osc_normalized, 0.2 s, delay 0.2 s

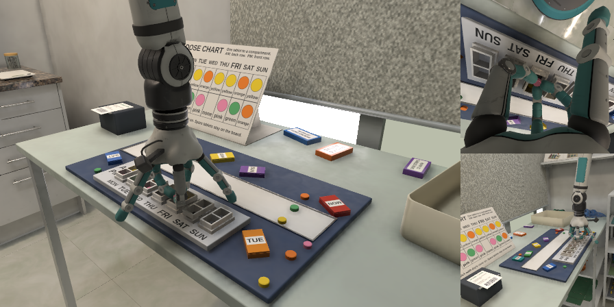R 446 20 45, 0 0 -100, 40 91 0, 10, tips 0 -13 132, 103 -33 138, 8 10 132, -8 10 132, -98 -32 140. Base. Camera 151 -470 383, 61 69 -40, 75 -66 -1

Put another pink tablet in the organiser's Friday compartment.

[-0.003, -0.001, -0.001, 0.000, 0.000, 0.000, 0.83, 0.000, -0.008, 0.003, 0.000, 0.000, 0.000, 0.003, 0.006, 0.000, -0.003, 0.006, 0.000, 0.000, 0.000, 0.000, 0.000, 0.000, 0.000]
